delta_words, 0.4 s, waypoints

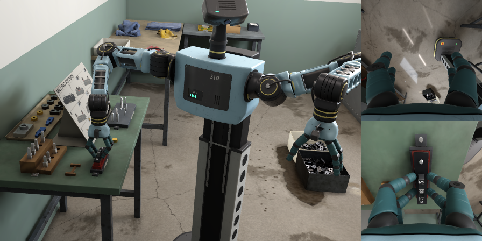R -287 811 1422, 0 100 -1, 100 -1 -5, 18, tips 19 -17 129, 19 16 130, -19 17 130, -19 -17 130. L 408 548 973, 0 100 0, -84 0 54, 112, tips 19 66 131, 19 -66 131, -19 -66 131, -19 66 131. Base. Camera 867, 2 41 91, 100 -5 0

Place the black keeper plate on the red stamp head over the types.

R left 1 away 1 open 7t500496500i500504500m500504500r500496500 L right 0 tipaway 0 B500500500
